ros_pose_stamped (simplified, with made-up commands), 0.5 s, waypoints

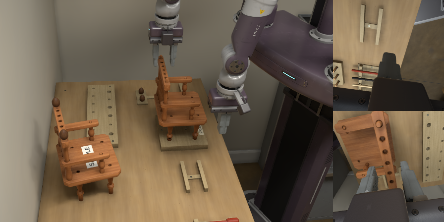R 377 -221 296, 0 0 -100, 91 -41 0, 41. L 336 35 202, 1 0 -100, -91 42 0, 0. Base. Camera 970 667 925, -45 -65 -61, -84 53 6
right_pose: {position: {x: 0.3774, y: -0.2207, z: 0.2955}, orientation: {x: 0.840, y: 0.543, z: -0.002, w: 0.001}}
right_gripper: {position: 0.0415}
left_pose: {position: {x: 0.3357, y: 0.0352, z: 0.2016}, orientation: {x: -0.540, y: 0.842, z: 0.000, w: 0.004}}
left_gripper: {position: 0.0000}
base: {forward: 0.0000, left: 0.0000, turn_left: 0.000}

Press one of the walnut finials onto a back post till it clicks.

right_pose: {position: {x: 0.3508, y: -0.3230, z: 0.3060}, orientation: {x: 0.840, y: 0.543, z: -0.002, w: 0.000}}
left_pose: {position: {x: 0.2911, y: -0.0469, z: 0.1978}, orientation: {x: -0.539, y: 0.842, z: -0.010, w: 0.002}}
